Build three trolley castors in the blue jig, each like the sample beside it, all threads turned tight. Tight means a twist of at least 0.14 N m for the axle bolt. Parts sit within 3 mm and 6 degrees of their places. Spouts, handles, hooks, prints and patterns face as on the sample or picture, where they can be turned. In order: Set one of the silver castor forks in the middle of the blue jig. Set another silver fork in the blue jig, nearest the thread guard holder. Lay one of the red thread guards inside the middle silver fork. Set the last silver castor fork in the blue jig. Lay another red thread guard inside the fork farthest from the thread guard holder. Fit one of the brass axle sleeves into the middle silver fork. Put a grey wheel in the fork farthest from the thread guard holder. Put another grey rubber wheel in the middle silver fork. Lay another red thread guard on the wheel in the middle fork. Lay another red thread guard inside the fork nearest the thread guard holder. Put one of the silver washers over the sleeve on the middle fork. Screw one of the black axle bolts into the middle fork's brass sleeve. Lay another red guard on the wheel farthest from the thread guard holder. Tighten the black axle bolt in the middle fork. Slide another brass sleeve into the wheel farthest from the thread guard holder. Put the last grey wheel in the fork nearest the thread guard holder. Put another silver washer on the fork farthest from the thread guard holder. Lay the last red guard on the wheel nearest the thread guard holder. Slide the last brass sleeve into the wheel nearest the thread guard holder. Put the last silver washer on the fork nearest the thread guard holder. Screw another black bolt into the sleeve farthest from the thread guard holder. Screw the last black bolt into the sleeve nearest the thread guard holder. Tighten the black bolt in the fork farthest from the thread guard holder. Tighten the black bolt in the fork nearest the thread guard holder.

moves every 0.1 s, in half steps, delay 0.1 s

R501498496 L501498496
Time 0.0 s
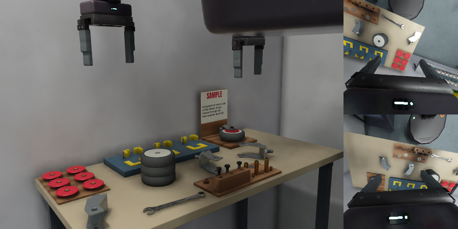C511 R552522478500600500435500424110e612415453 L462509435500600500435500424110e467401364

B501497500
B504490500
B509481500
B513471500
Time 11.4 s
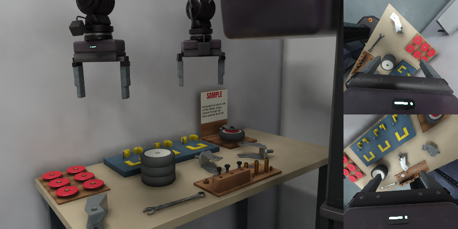C511 R521529490500600500599500515110e577437531 L456529439500600500407500537110e440434371

B501500449
B501500439
B501501433
B501501432
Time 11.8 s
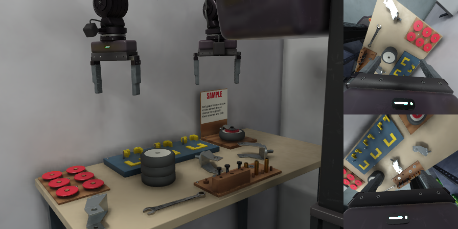C511 R535529496500600500600500499110e595437528 L463529457500600500415500552110e436434390

B501500434
B501500441
B501500452
B501500466
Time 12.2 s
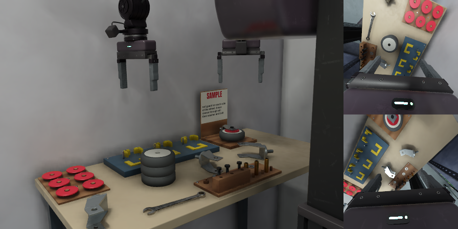C511 R553529500500600500598500479110e619437519 L475529475500600500426500568110e435434416

B500500481
hold
hold
hold
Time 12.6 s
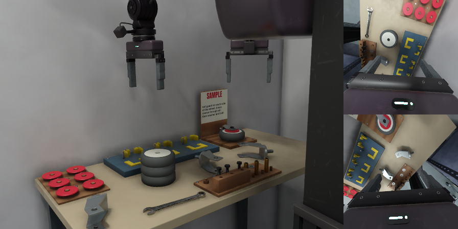C511 R558529501499600500597500474110e627437515 L479529480500600500430500571110e436434425

hold
hold
hold
hold
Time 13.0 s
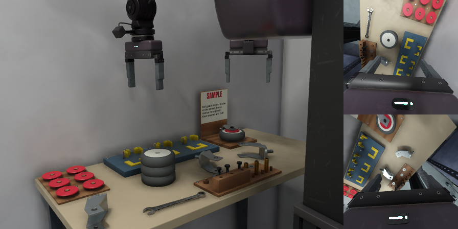C511 R557529500500600500597500475110e626437515 L478529479500600500430500571110e436434424

hold
hold
R501502497 L501502497
R501516497e498518501 L501516497e501518504
R501532497e498534501 L501532497e501534504
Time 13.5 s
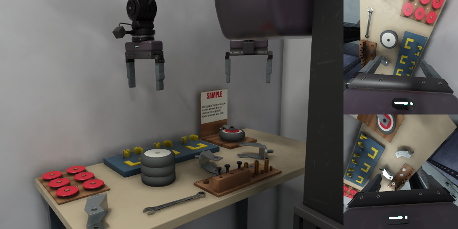C511 R558530500500600500597500475110e626437515 L479529480500600500430500571110e436434425

R502538499e498540501 L499538498e501540504
R500534500e498536501 L500534500e501536502
R501522497e498526501 L502522499e501526502
hold
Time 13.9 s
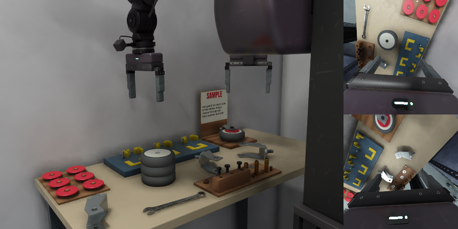C511 R558538501500600500597500474110e626445515 L479538480500600500430500571110e436442425

hold
R501500497
hold
hold
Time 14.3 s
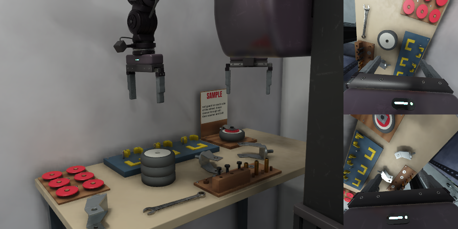C511 R558538500500600500597500475110e626446515 L479538480500600500430500571110e436444424

R488508489500492500500e476494503 L497504482500506500500
R476520476500482500460e456486507 L491510465500516500460
R458534461500466500460e428496512 L481516441500528500460
R442546449500450500460e409512516 L475522420500542500460
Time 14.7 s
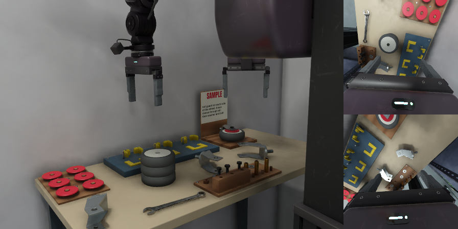C511 R554542498500600500599500484110e621445516 L477540475500600500436500577110e435444421

R433560439500436500460e388526512 L470530405500554500460
R428570437502428499460 L468534397500562500461
R430578438501424502500 L466536393500566500500
R438580444501426502500 L469536394500570500500
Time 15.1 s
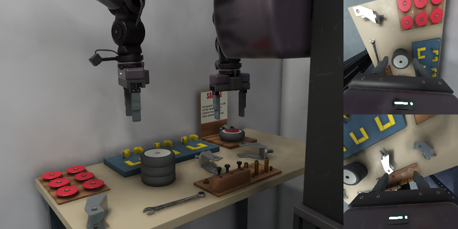C511 R539556484501600500594499535070e597450518 L470547454500600500474500597062e430450402

R453582456501436502500 L473538395500572500500
R467576468501448502500 L474540397500574500500
R484560482501466502500e455530483 L474544397501574502500e553548362
R495540491500482500500 L472546398501572502500e563502380
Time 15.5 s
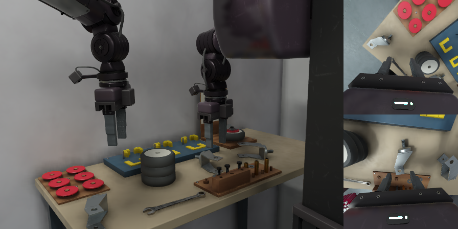C511 R529572476500600500571500570052e577461514 L464554433501600500522499598051e434464370

R500518500 L466554391499574503500e566472391
L463560390499574503500e569468405
R502498499501500502500 L472560410501560502500
L482558436501546502500
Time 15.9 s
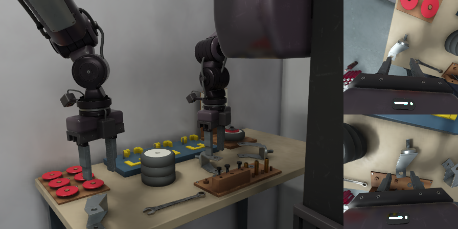C511 R528577475501600500565499576052e574463512 L457566412501600500568500574051e448462347

R503500501 L492548463500530500500
L499532484500516500500
L501516496
L504504499500502500500
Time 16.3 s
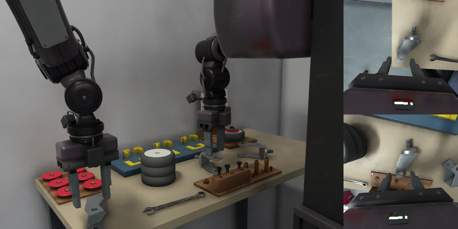C511 R528578475500600500565500576052e574463512 L454577402500600500584500555051e450459344

L504498499
hold
hold
hold
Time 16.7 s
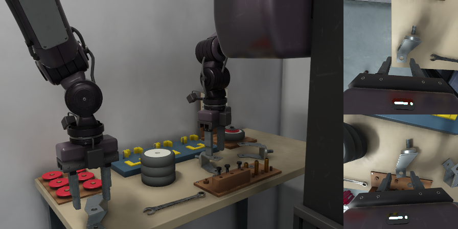C511 R528577475500600500565500576052e574463512 L454578402500600500584500554051e450459345

L504498501
L505498503
hold
hold
hold
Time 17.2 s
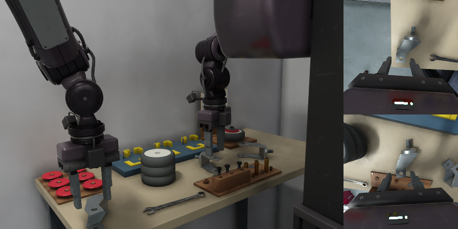C511 R528577475500600500565500576052e574463512 L454577403500600500584500554051e450459345

R504508501
R504516501 L504502499
R504520501 L504514501
R504522499 L503524501e474500529
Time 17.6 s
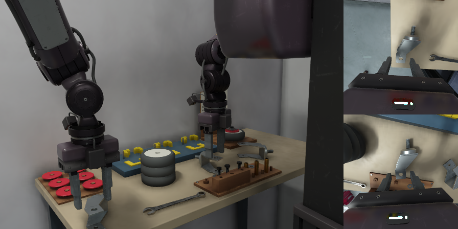C511 R528580475500600500565500576052e574464512 L455578403500600500584500554051e450459345

R504518499 L503524501e472498532
R502512499500500500468 L502520499500500500469e482502522
L504510499e490502514
L503502497e491498511
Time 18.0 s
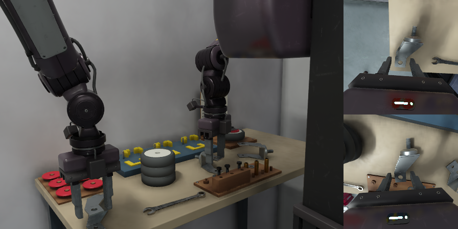C511 R528584476500600500565500576052e573467512 L455583403500600500584500554051e445460351

hold
hold
hold
R502500499
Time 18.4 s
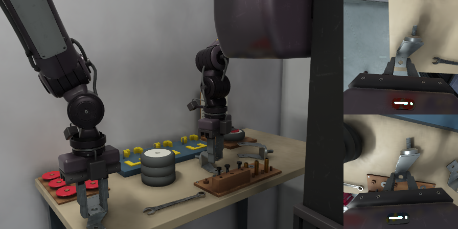C511 R528583475500600500565500576031e573467512 L455584403500600500584500554031e444459352

hold
L503496501
L503482503
L504466511
L508450533
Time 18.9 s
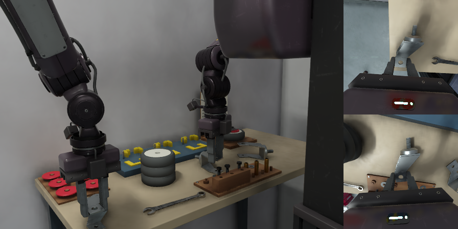C511 R528583475500600500565499576031e573467512 L455582403501600499584500554031e444459351

L513438561
L515444589
L517460608
L519476615
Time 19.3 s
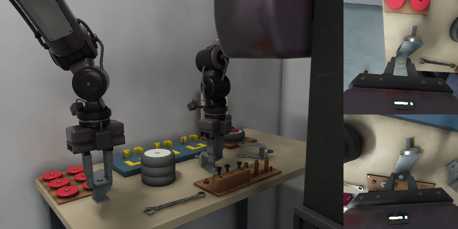C511 R528584475500600500565500576031e573467512 L457571416500600500584500554031e441461356

L520484617503498501500
L522488617
L522492617502498499500e478516631
L520496617e488506629
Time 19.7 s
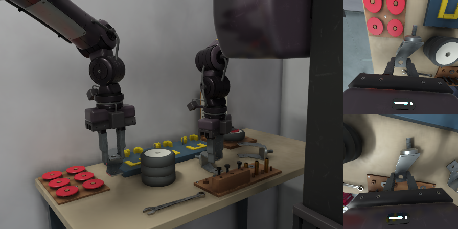C511 R528583475500600500565500576031e573467512 L460567442500600499583500555031e430468382

L520496617
L520498617503498501500
L519500615
L520502605
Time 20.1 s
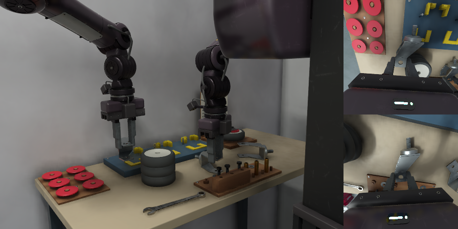C511 R528583475500600500565500576031e573467512 L464567468500600499583500556031e430470410

L517504589
L512506563
L508508537
L505504515
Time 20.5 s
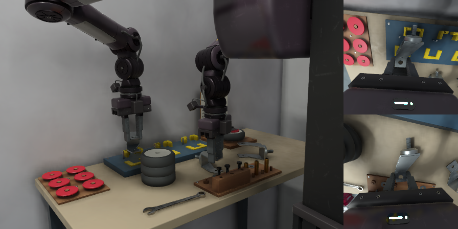C511 R528583476500600500565500576031e573467512 L467569487500600499583500556031e436472428

hold
hold
hold
hold
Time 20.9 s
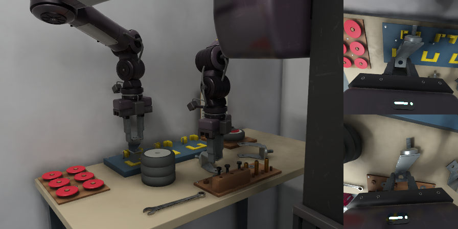C511 R528584476500600500565499576031e573467512 L468570490500600500583500556031e437473430

R504500499 L502502499
L502508499
L502514499
L502520499
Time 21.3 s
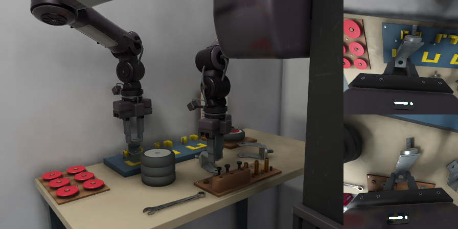C511 R528584476500600500565500576031e573467512 L468572490500600500583500556031e437473430

L504522499
L504520499
L501516497
L502512499501500502512
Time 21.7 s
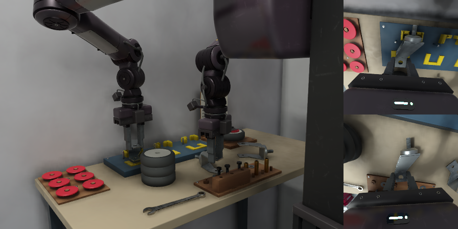C511 R528584476500600500565500576031e573467512 L468577490500600500583500556031e438476431

L502506499
hold
hold
L503500497
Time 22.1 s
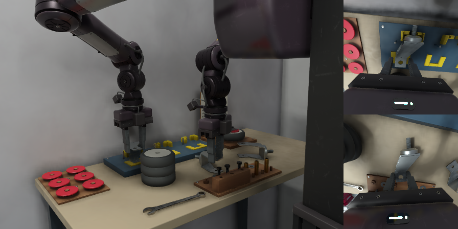C511 R528584476500600500565500576031e573467512 L468579490500600500583500556043e438477431

hold
hold
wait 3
R503496501
R501482502500502500500
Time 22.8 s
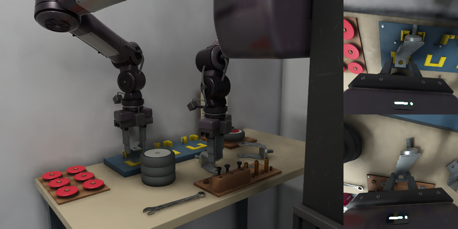C511 R528584476500600500565500576031e573467512 L468579490500600500583500556043e438477431

R495462506501504502500 L502494499
R480442517501508502500 L502482499
R465430534500512500500 L498472494500502500500
R440440555500514500500 L479472481500512500500
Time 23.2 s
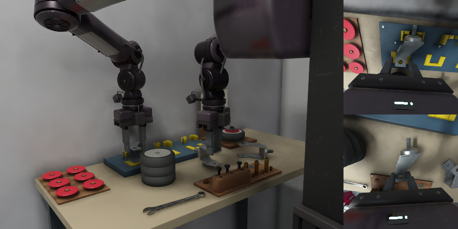C511 R527578477500600500567500575031e575463513 L468578490500600500583500556043e438476431

R420460571503516501500 L456478466500522500526
R411480578503518501500 L429488449500536500500e474474443
R411492578501518502500 L413494435500548500500e473474429
R420502573501516502500 L407502431500552500500e477478427
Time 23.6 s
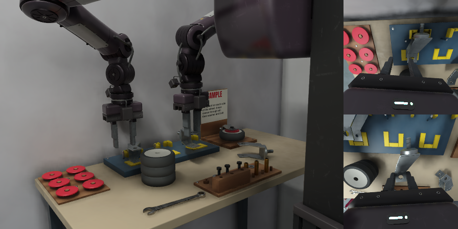C511 R510567492500600500576500565031e570459510 L458573483499600500591501541043e433471421

R432506563503512501500 L409512430500554500500
R453508544503508501500 L428528443500548500500
R473508527503504501500 L444542457500538500500
R492508513 L469544474500526500500
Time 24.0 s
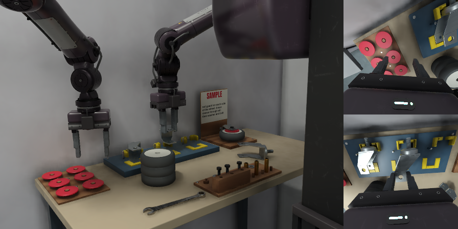C511 R495569505500600499582500558031e560463504 L439575470500600500600500508069e429468406

L488534489500514500500
L499516498
L503504497
L503498497
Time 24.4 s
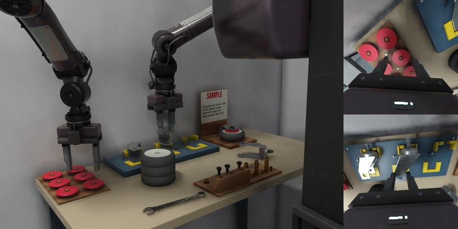C511 R492570508500600499582500557031e558464503 L433584466501600500600499491069e429471405

hold
hold
hold
hold
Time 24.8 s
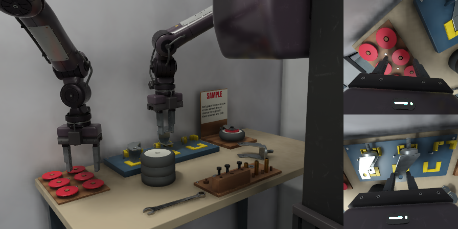C511 R492570508500600499582500557031e558464503 L433584466501600500600500491069e429471405

R506496498
R506496498
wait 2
R504502499
R503508497502500499500
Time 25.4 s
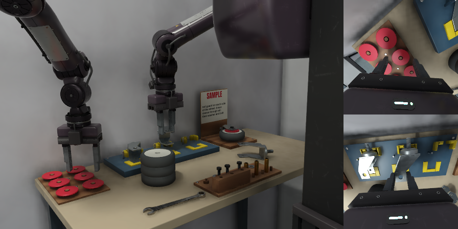C511 R493570508500600499582500557031e559464503 L433584466500600500600500491069e429471405

R503516497
R504522499504502501500e496528493 L502500499
R504522501 L502510499
R504520501 L504518499
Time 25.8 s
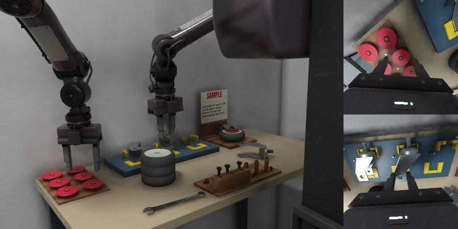C511 R492574507500600501583499556031e558468502 L433584466500600500600500491069e429471405

R504516501 L504518501
R506514498499500498512 L504514499501502502482
L503506497
L504500499500500500500
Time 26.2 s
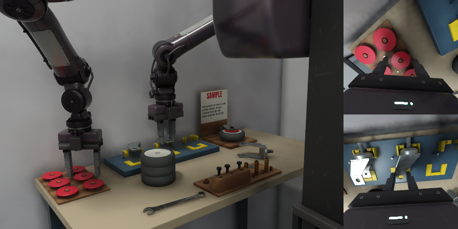C511 R493578507500600501583499556031e557471501 L433588466500600500600500491069e430472407

R504500499
R504500499
hold
R504496499 L502496499
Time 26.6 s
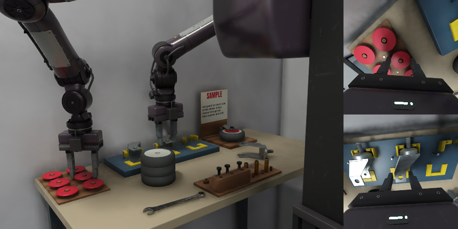C511 R493579508501600501583499556043e557471501 L433589466500600500600500490055e430473407

R504482499501502502500 L502482499500498500496
R510470499501506502500 L504464501500496500500
R533470498500526500500 L516442503500492500500
R560478498500548500508 L534424508500486500500
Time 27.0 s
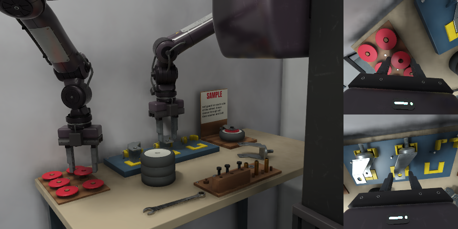C511 R494575508500600501585499552043e559469502 L434584466500600500600500493055e430471406

R586486500500572500500 L562422518498480501500
R602494499498588501500 L591434528498476501500
R604498499498596501500e596516539 L608454535500474500500e507494555
R601498500500598500500e593514529 L614472537500472500500
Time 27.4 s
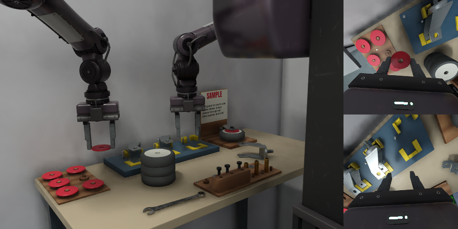C511 R513573508501600500600499497051e576470513 L449568471500600500600500509055e429467406

R596500499500598500500e593516521 L614484537500470500500
R596500497500598500500 L614494537500470500500
R598498499500598500500 L617504539500472500500
R602502499498598501500 L616512541500472500500
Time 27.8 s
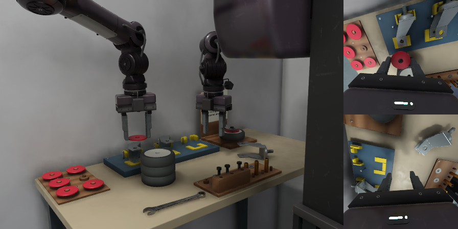C511 R534572508500600500570500429051e598473518 L474566480500600500595500531055e433469422

R601508500498592501500 L609524547500472500500
R592514498500578500500 L600540550500474500500
R562518497500554500500 L573556546502478499500
R530522497499530498500e521506493 L542566539502482499500e550536545
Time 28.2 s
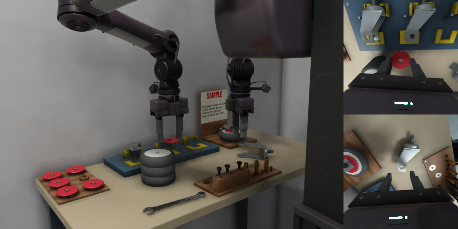C511 R555575508499600500513500401051e621477516 L498573491500600499587501549055e446476443

R510514497499512498500 L512556526502488499500
L496538514502492499500
L495518504
hold
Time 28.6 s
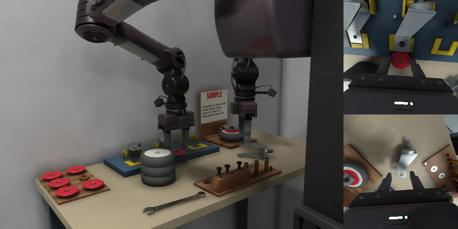C511 R558577508500600500504500400051e625478515 L501584497500600500583500556055e454483449

hold
hold
hold
hold
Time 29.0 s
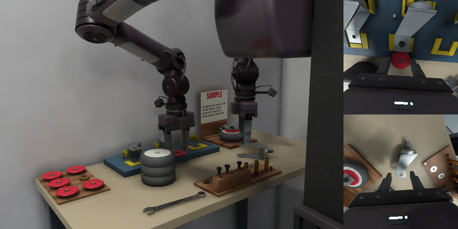C511 R558577508500600500505500400051e625478515 L501584497500600500583500556055e454483449

R497498499 L497500497
R495498497 L496498495
L496498495
hold
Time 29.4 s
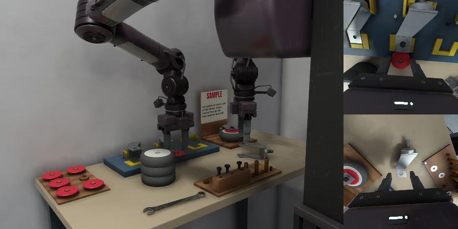C511 R557577508500600500505500400051e624478516 L500584496500600500583500556055e453483449

hold
L499504503
R499500498 L494508508
R497508499 L486506517
